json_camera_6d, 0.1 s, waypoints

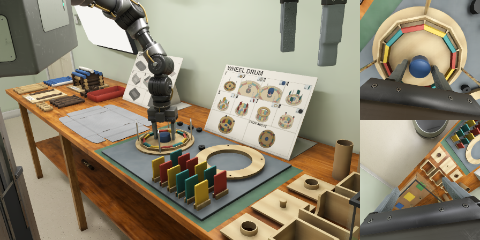R 178 -101 462, 6 93 35, -10 -35 93, 110. L -61 66 1301, 6 93 35, 97 3 -25, 63. Base. Camera 552, -6 -93 -35
{"right": {"position": [0.178, -0.101, 0.462], "rotation": [-0.993, 0.095, -0.074, -0.102, -0.346, 0.932], "gripper": 0.110}, "left": {"position": [-0.061, 0.066, 1.301], "rotation": [0.243, -0.359, 0.901, 0.968, 0.031, -0.249], "gripper": 0.063}, "base": [0.000, 0.000, 0.000]}

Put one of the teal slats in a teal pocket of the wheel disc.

{"right": {"position": [0.178, -0.100, 0.462], "rotation": [-0.993, 0.095, -0.074, -0.102, -0.346, 0.933], "gripper": 0.110}, "left": {"position": [-0.064, 0.028, 1.287], "rotation": [0.234, -0.361, 0.903, 0.970, 0.025, -0.241], "gripper": 0.063}, "base": [0.000, 0.000, 0.000]}
